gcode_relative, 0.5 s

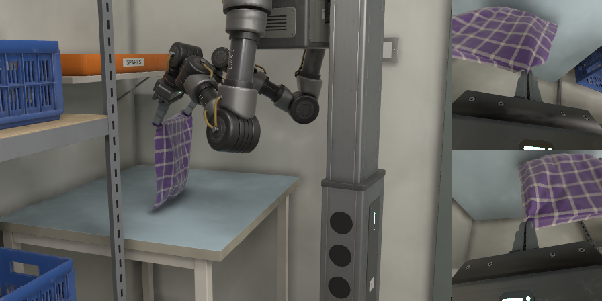R 475 -61 1049, 52 29 -80, -46 89 3, 2. L 408 191 1052, 52 -5 -85, -16 97 -16, 2. Base. Camera -531 1389 1236, 50 -85 -18, -86 -51 -1

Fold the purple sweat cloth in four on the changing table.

T1 G91 G1 X-41.8 Y-12.2 Z-34.6 A-1.9 B4.5 C-1.4 S0.8
T2 G91 G1 X-42.1 Y-11.1 Z-35.0 A-3.3 B4.1 C-0.4 S0.0
